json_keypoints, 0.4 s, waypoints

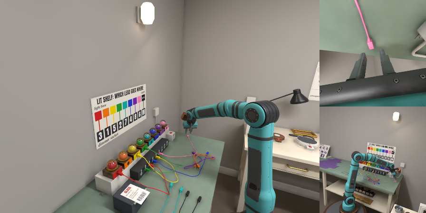R 692 -313 57, 32 -30 -90, 68 73 0, 30. Camera 5 828 681, 64 -71 -29, -74 -67 1
{"arm": {"points": [653.6, -276.8, 164.4, 675.2, -330.9, 56.6, 709.3, -294.5, 56.7]}}

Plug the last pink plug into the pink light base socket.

{"arm": {"points": [657.9, -284.2, 124.4, 679.0, -338.4, 16.5, 713.4, -302.4, 16.6]}}
